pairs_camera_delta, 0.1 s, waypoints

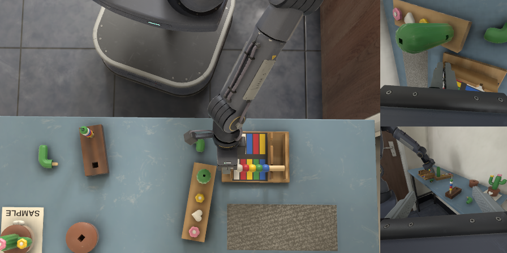R -516 -289 1207, 76 64 2, -63 75 -21, 110. L 92 105 1364, 4 61 79, 0 -79 61, 3. Base. Camera 1434, 0 -13 -99

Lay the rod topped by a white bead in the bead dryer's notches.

R: position x=+0 y=+0 z=+0 rotation rx=-0.1 ry=+0.0 rz=+0.0 | L: position x=+0 y=+1 z=+11 rotation rx=+0.2 ry=+0.0 rz=+0.5 grip=-2 | base forward=+0 left=+0 turn_left=+0.0
